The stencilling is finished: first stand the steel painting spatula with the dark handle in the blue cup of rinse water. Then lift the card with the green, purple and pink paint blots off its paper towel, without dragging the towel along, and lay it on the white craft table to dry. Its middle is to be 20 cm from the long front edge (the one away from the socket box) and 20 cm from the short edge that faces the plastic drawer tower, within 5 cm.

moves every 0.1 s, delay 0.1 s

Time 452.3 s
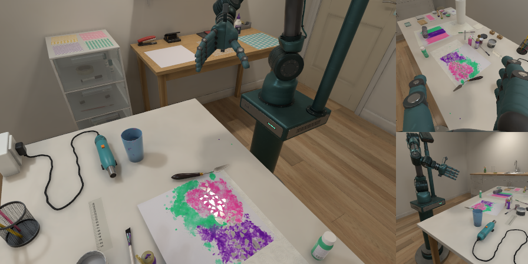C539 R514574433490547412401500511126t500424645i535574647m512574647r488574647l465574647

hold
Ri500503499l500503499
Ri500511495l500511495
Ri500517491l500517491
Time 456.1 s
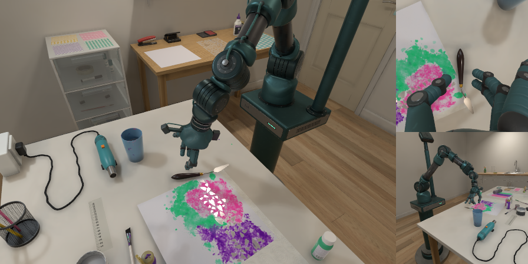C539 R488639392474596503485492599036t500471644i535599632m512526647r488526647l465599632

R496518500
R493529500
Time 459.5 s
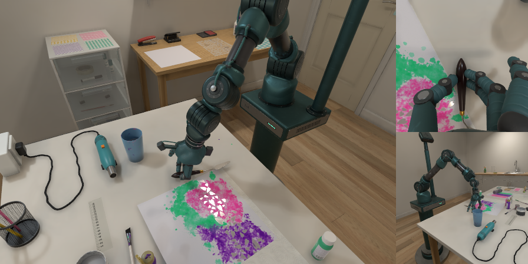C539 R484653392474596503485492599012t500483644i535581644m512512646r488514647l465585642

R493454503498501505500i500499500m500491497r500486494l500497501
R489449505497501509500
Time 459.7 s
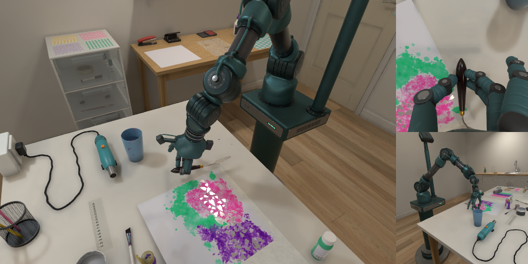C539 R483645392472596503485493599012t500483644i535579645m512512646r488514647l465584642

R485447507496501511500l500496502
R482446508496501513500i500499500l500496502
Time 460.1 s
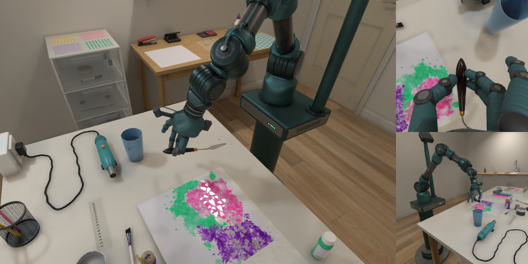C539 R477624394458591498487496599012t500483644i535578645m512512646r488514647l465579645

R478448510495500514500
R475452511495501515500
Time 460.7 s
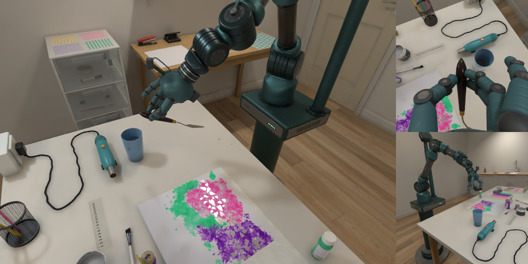C539 R460596401429570489489505599012t500483644i535578645m512512646r488514647l465578645

R454482520490502529500
R451486521490502529500
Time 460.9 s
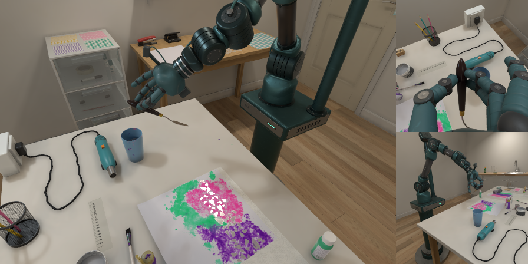C539 R450591405418555486489509599012t500483644i535578645m512512646r488514647l465578645

R450488521490502529500
R450489520491502528500
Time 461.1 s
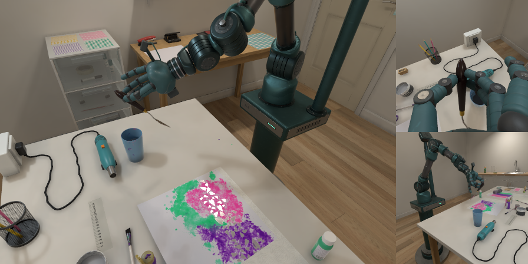C539 R440588409409537484488513598012t500483644i535578645m512512646r488514647l465578645

R457491517492501524500
R467493513494500519500
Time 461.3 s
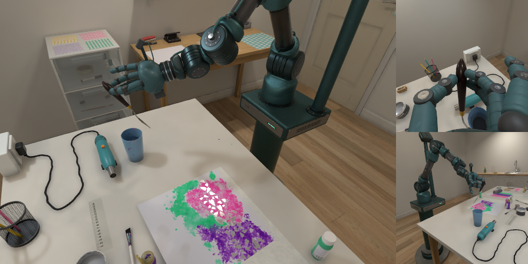C539 R430585413403519483486517598012t500483644i535578645m512512646r488514647l465578645

R481497507496500511500
hold
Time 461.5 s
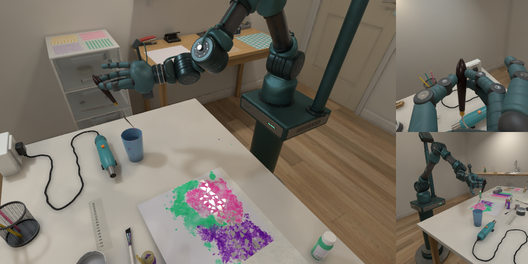C539 R425583415402507482484519597011t500483644i535578645m512512646r488514647l465578645

R499500500
hold
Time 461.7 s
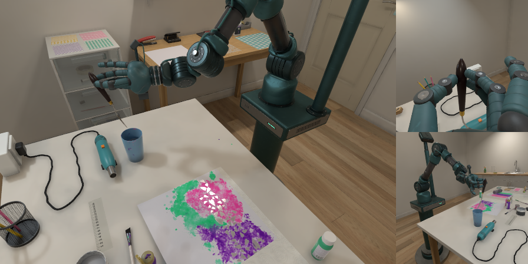C539 R424583415402505482484520597011t500483644i535578645m512512646r488514647l465578645

hold
R502508499
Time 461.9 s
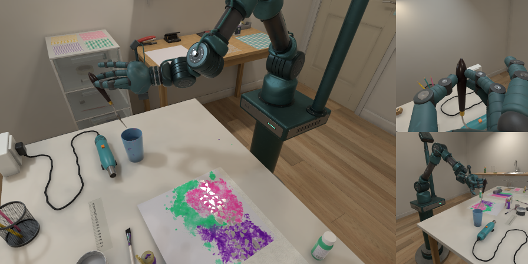C539 R424583415402505482484520597011t500483644i535578645m512512646r488514647l465578645

R505518499
R507530498
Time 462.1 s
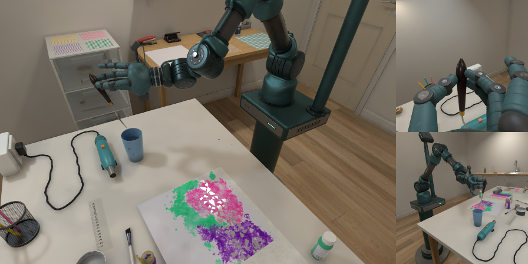C539 R425587415402505482484520597011t500483644i535578645m512512646r488514647l465578645

R508536499
R508541500
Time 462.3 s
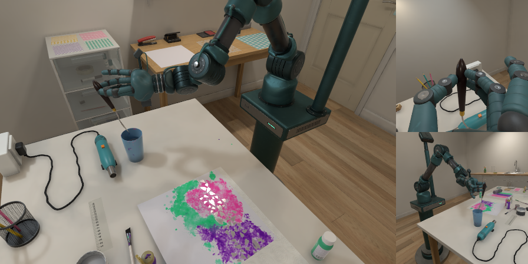C539 R426594415402505482484519597011t500483644i535578645m512512646r488514647l465578645

R507542501
R506542501
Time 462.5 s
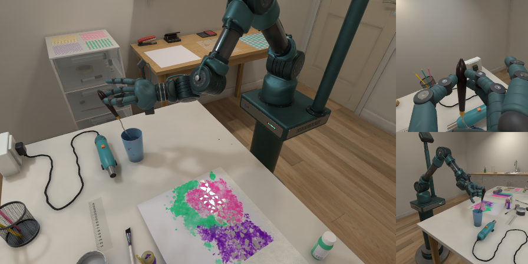C539 R428602415402505482484520597011t500483644i535578645m512512646r488514647l465578645

R505539500500501501500
R504531500
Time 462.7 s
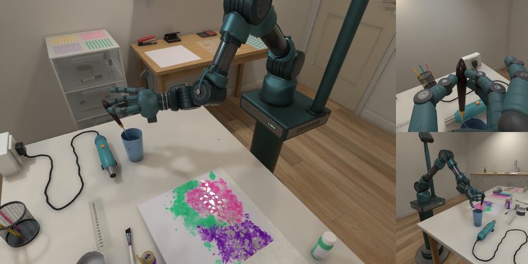C539 R429610415402505483484519597011t500483644i535578645m512512646r488514647l465578645

R503522500
R502514501
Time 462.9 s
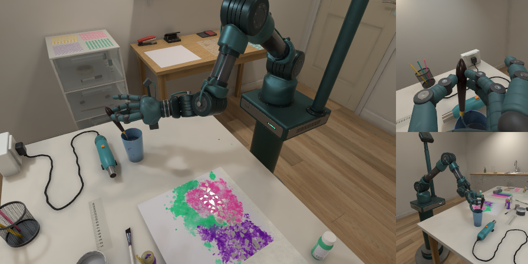C539 R429615415402505483484519597011t500483644i535578645m512512646r488514647l465578645

R502511501
hold
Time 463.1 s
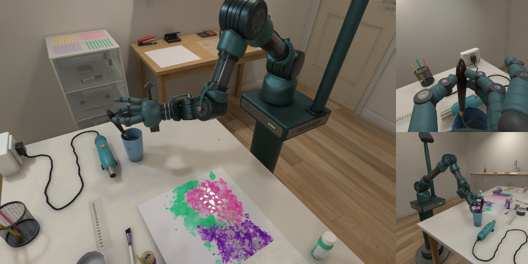C539 R430617416402505483484519597011t500483644i535578645m512512646r488514647l465578645

Rt500511496m500494498r500489496
R500500500t500504499m500498500r500496499
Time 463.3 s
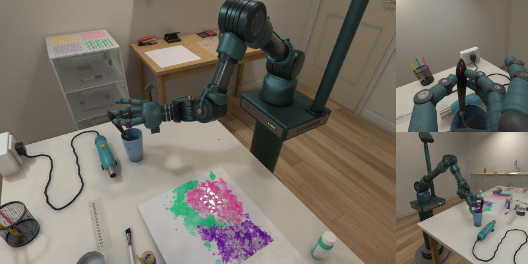C539 R430617416402505483484519597012t500483644i535578645m512512646r488514647l465578645

Rt500499500m500501500r500501500
hold
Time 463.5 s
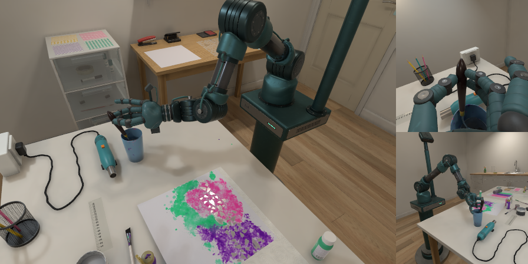C539 R430618416402505483484519597013t500482644i535578645m512513646r488515647l465578645

Rt500499500
Rt500499500m500501500r500500499
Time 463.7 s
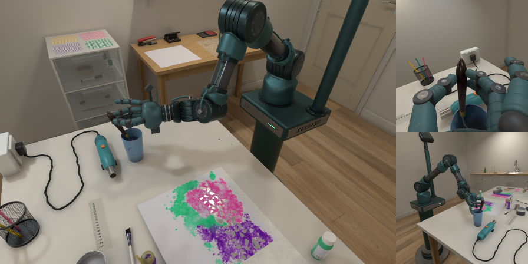C539 R430618416402505483484519597015t500481644i535578645m512514646r488516647l465578645

Rt500497500m500503500r500503500
Rt500492500i500508496m500508500r500508500l500508496
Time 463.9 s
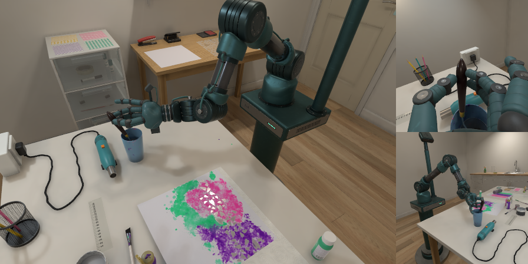C539 R430618416402505483484519597016t500481644i535578645m512514646r488517647l465578645

Rt500489500i500514492m500511500r500511500l500514492
Rt500487500i500514492m500513500r500512500l500515491
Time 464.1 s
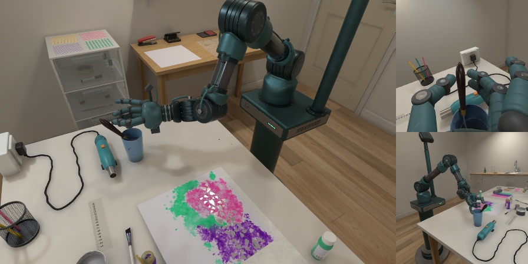C539 R430618416402505483484519597026t500476644i535584642m512520646r488522647l465584642

Rt500491500i500513492m500510500l500513491
Ri500510493m500507500l500512491
